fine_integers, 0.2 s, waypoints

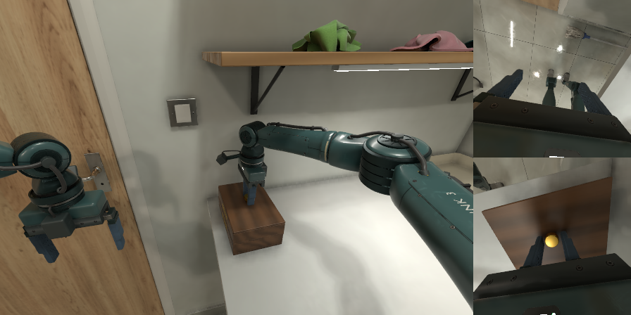R 599 -179 108, 1 3 -100, 100 2 1, 34. L 457 202 162, -1 0 -100, 0 -100 0, 110. Base. Camera 118 -22 510, 86 -21 -46, -24 -97 0
59891,-17922,10824,-21863,-22282,-463,3379,45679,20206,16170,31408,12,-139,11000,0,0,0

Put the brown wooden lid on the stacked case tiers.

59354,-17961,12659,-21868,-22282,-468,3379,45676,20187,16176,31408,13,-139,11000,2,5,1
